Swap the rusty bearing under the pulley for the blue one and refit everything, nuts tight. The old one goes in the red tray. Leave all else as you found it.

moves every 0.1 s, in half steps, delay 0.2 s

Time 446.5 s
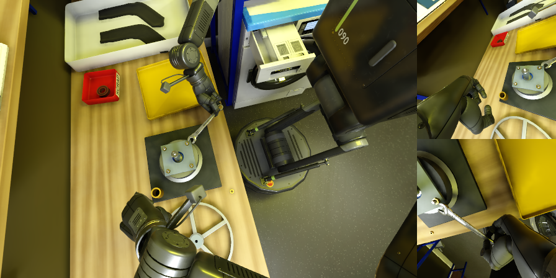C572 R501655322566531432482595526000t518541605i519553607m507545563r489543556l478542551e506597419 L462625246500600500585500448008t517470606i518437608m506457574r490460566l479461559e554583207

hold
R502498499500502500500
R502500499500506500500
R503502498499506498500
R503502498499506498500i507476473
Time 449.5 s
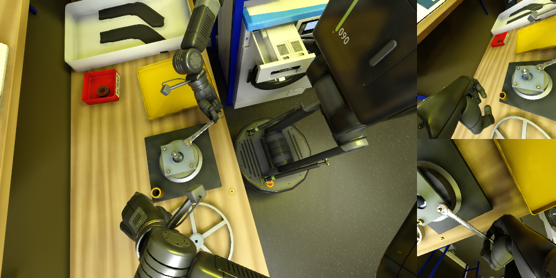C572 R500656315556529423489595528000t518541605i519553607m507545563r489543556l478542551e507600417 L462625246500600500585500448008t517470606i518437608m506457574r490460566l479461559e554583207

R516498471500528500500
R516498468500528500500
R515498466500526500500
R514498465500526500500
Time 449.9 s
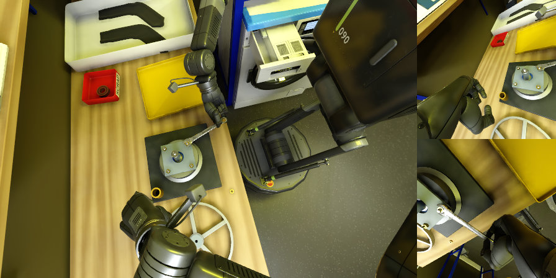C572 R502656311541529414494596529000t518541604i519553607m507545563r489543556l478542551e507600418 L462624247500600500585500448008t517470606i518437608m506457574r490460566l479461559e554583207

R512496466500528500500
R509496466498526501500
R507496470498520501500
R505498474498516501500
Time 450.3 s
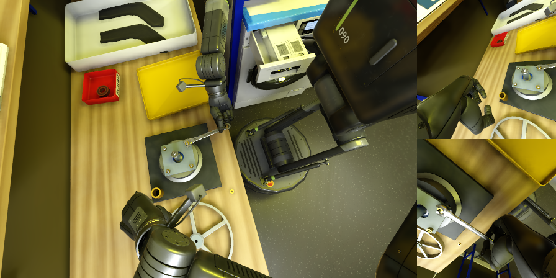C572 R504656305525529408500595530000t518541604i519553607m507545563r489543556l478542551e508603416 L462625247500600500585500448008t517470606i518437608m506457574r490460566l479461559e554583207

R504498482
R502498486500504500500
hold
hold
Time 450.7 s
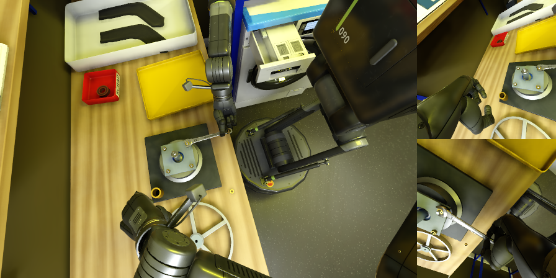C572 R504656301511529405504596529000t518541604i519553606m507545563r489543556l478542551e509605415 L462624247500600500585500448008t517470606i518437608m506457574r490460566l479461559e554583207

R501496492500496500500
R500496497498490501500
R504498502500490500500
R508498507501492502500e494488505
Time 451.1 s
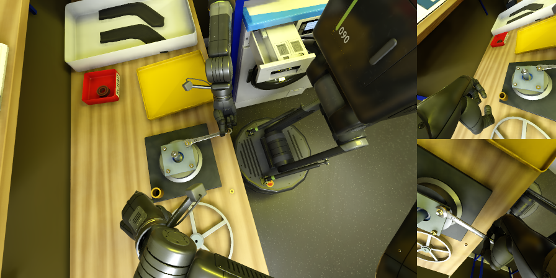C572 R504656301511529405504595530000t518541604i519553606m507545563r489543556l478542551e509605415 L462624247500600500585500448008t517470606i518437608m506457574r490460566l479461559e554583207

R517494510501494502500
R527486513
R528476511500496500500
R523470508500494500500
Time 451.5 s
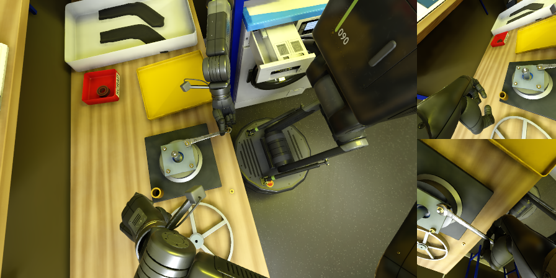C572 R505656302517529406502595530000t518541604i519553606m507545563r489543556l478542551e508603416 L461625246500600500585500448008t517470606i518437608m506457574r490460566l479461559e554583207

R510474500500492500500
R501486492499486498500
R496492485499476498500
R496494481499470498500
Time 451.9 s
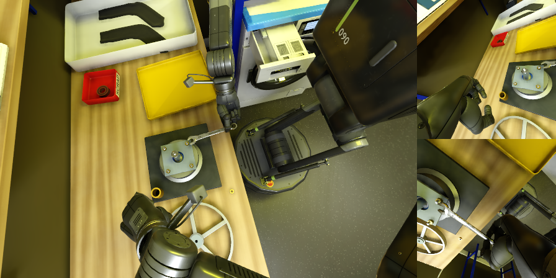C572 R509651304521529406501596530000t519541604i519553607m507545563r489543556l478542551e508601417 L462624246500600500585500448008t517470606i518437608m506457574r490460566l479461559e554583207

R497494480499468498500
R499496481499470498500
R500500483499474498500
R500504487500482500500
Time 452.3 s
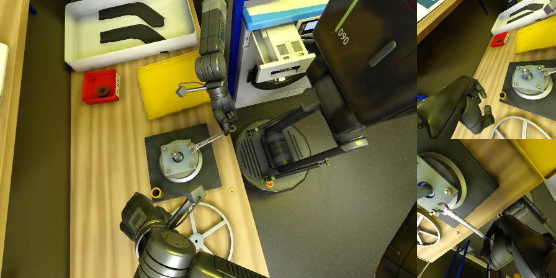C572 R509650300538528412497596529000t519541604i519553607m507545563r489543556l478542551e504600412 L461625246500600500585500448008t517470606i518437608m506457574r490460566l479461559e554583207

R500514493500490500500
R499522498
R500520500500498500500
hold
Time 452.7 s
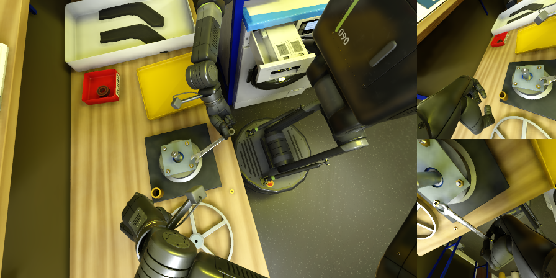C572 R509651298550527418494596528000t519541604i519553607m507545563r489543556l478542551e503601406 L462625246500600500585500448008t517470606i518437608m506457574r490460566l479461559e554583207

hold
R501500502
hold
hold
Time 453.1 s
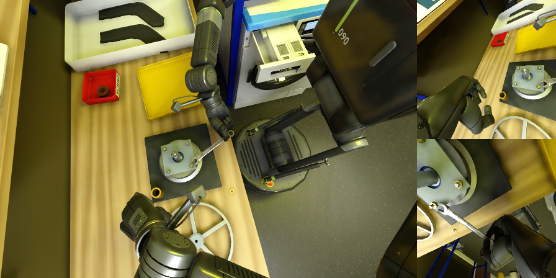C572 R509654297551527418494596528000t519541604i519553607m507545563r489543556l478542551e503602405 L462625246500600500585500448008t517470606i518437608m506457574r490460566l479461559e554583207

hold
R503498500498502501500
R502502496
R499504496497502500500
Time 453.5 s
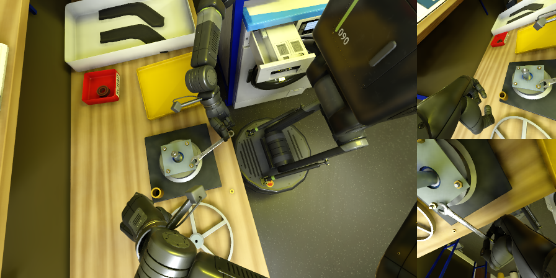C572 R508654297551527418494596528000t519541604i519553607m507545563r489543556l478542551e503603405 L462625246500600500585500448008t517470606i518437608m506457574r490460566l479461559e554583207

R498502494497502500500
R498498497
R498496497
R495498496
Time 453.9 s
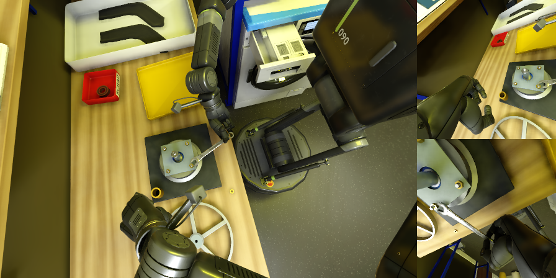C572 R508655296549526417494596526000t519541604i519553607m507545563r489543556l478542551e503604405 L462625246500600500585500448008t517470606i518437608m506457574r490460566l479461559e554583207

R495498494
R494498492
R494496492e493494488
R495498494
